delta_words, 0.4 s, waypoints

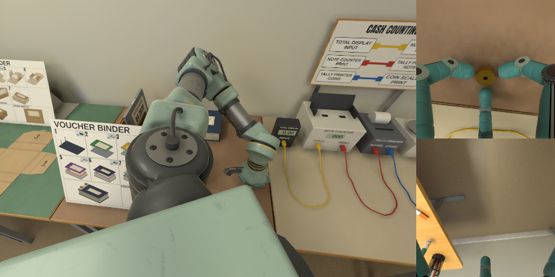R 434 445 -680, 0 100 0, 71 0 70, 142, tips 0 -101 134, 88 51 134, -88 50 134. L 151 635 340, 0 100 1, -57 -1 82, 34, tips 0 26 132, 22 -12 132, -21 -13 132. Base. Head 72 47. Camera 643, 0 73 68, 100 0 0

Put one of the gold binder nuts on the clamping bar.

R right 0i499499500m500500500 L down 7 tipaway 0 close 1t500497501i499501501m501501501 B500500500 E499500
